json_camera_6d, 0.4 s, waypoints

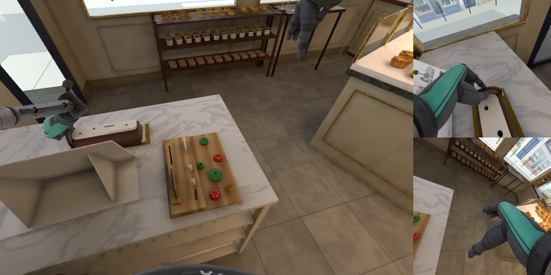R 222 -232 464, 0 67 74, 12 -73 67, 96, tips 15 -12 123, 21 106 124, 4 106 125, -13 107 122, -28 104 102. L -551 -26 741, -17 34 92, 94 -23 26, 0, tips 16 -36 125, 17 -56 126, 6 -45 63, -10 -43 56, -22 -42 51. Base. Camera 626, 0 -68 -74
{"right": {"position": [0.222, -0.232, 0.464], "rotation": [-0.993, -0.087, 0.079, 0.118, -0.734, 0.669], "gripper": 0.096, "thumb": [0.015, -0.012, 0.123], "index": [0.021, 0.106, 0.124], "middle": [0.004, 0.106, 0.125], "ring": [-0.013, 0.107, 0.122], "little": [-0.028, 0.104, 0.102]}, "left": {"position": [-0.551, -0.026, 0.741], "rotation": [-0.296, -0.912, 0.283, 0.940, -0.226, 0.256], "gripper": 0.000, "thumb": [0.016, -0.036, 0.125], "index": [0.017, -0.056, 0.126], "middle": [0.006, -0.045, 0.063], "ring": [-0.010, -0.043, 0.056], "little": [-0.022, -0.042, 0.051]}, "base": [0.000, 0.000, 0.000]}

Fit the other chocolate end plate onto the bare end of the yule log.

{"right": {"position": [0.222, -0.232, 0.464], "rotation": [-0.993, -0.087, 0.081, 0.119, -0.732, 0.671], "gripper": 0.096, "thumb": [0.015, -0.012, 0.123], "index": [0.021, 0.106, 0.124], "middle": [0.004, 0.106, 0.125], "ring": [-0.013, 0.107, 0.122], "little": [-0.028, 0.104, 0.102]}, "left": {"position": [-0.552, -0.027, 0.741], "rotation": [-0.296, -0.912, 0.282, 0.940, -0.226, 0.257], "gripper": 0.005, "thumb": [0.015, -0.032, 0.125], "index": [0.016, -0.062, 0.125], "middle": [0.006, -0.043, 0.069], "ring": [-0.010, -0.041, 0.061], "little": [-0.021, -0.040, 0.056]}, "base": [0.000, 0.000, 0.000]}
